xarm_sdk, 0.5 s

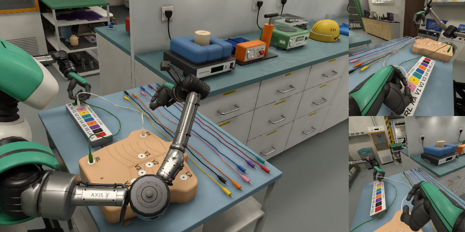R 533 -69 1030, -53 44 -73, 64 77 0, 5, tips 18 33 107, 18 62 108, 7 43 74, -10 40 66, -21 39 59. L 394 296 900, -42 -52 -74, -77 64 -1, 0, tips 20 -37 105, 19 -56 106, 6 -43 74, -10 -40 66, -21 -39 60. Base. Camera 95 -792 1523, 51 68 -53, 82 -57 5
right.set_servo_cartesian([533.4, -68.7, 1029.9, 179.9, -43.3, 140.3])
right.set_gripper_position(42)
right.move_thumb(17.6, 32.6, 106.5)
right.move_index(18.1, 61.7, 107.6)
right.move_middle(6.5, 43.0, 73.9)
right.move_ring(-9.8, 39.8, 66.4)
right.move_little(-21.5, 39.4, 59.3)
left.set_servo_cartesian([394.3, 296.2, 900.3, -179.1, -42.2, -130.3])
left.set_gripper_position(0)
left.move_thumb(19.8, -37.2, 105.2)
left.move_index(18.8, -56.4, 106.1)
left.move_middle(6.5, -43.3, 74.3)
left.move_ring(-9.9, -40.3, 66.1)
left.move_little(-21.4, -39.0, 59.7)
base.move(0.0, 0.0, 0.0)

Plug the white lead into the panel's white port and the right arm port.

right.set_servo_cartesian([534.8, -67.7, 1029.2, 180.1, -43.4, 140.2])
right.set_gripper_position(46)
right.move_thumb(17.5, 32.5, 106.6)
right.move_index(18.0, 61.8, 107.8)
right.move_middle(6.5, 43.2, 73.2)
right.move_ring(-9.9, 39.8, 66.4)
right.move_little(-20.9, 39.6, 58.7)
left.set_servo_cartesian([394.5, 297.4, 885.9, -179.6, -42.4, -130.1])
left.move_thumb(19.9, -53.5, 96.1)
left.move_index(21.5, -42.7, 98.5)
left.move_middle(6.5, -43.4, 70.1)
left.move_ring(-9.9, -40.3, 61.9)
left.move_little(-20.3, -39.5, 55.8)
